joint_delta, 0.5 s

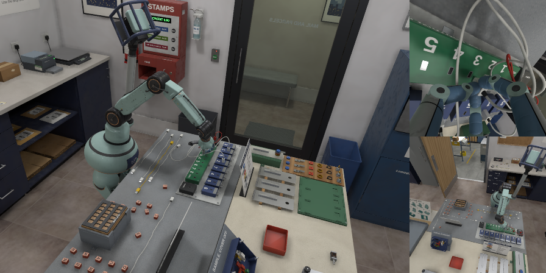R joints 3 32 93 34 57 -113, 514 84 956, -3 46 -89, 4 89 46, 4, tips 0 -5 142, 13 3 145, -13 3 145. Torso joints 274. Base. Camera 885 -1425 2023, -21 82 -53, 95 30 8

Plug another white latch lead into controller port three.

R503518493507499488509t500513491i472489481m528488480 B500500500
